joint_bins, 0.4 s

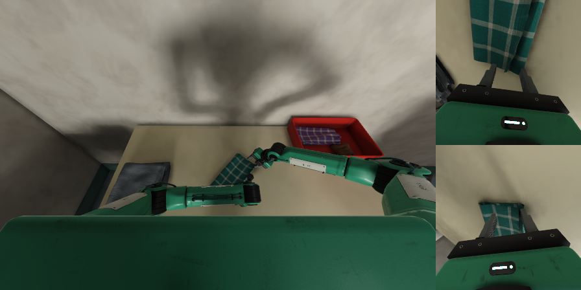R joints 49 47 -89 92 -120 38 89, 554 -207 41, 24 35 -90, -55 -72 -43, 54. L joints 31 1 -88 89 15 -108 48, 358 -60 38, 24 35 -91, -55 -72 -42, 54. Torso joints 836. Base. Head 0 54. Camera 128 -2 817, 58 0 -82, 0 -100 0

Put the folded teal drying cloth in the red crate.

131 127 127 130 129 140 130 125 127 130 133 132 133 132 126 124 128 128 128 128 128 128
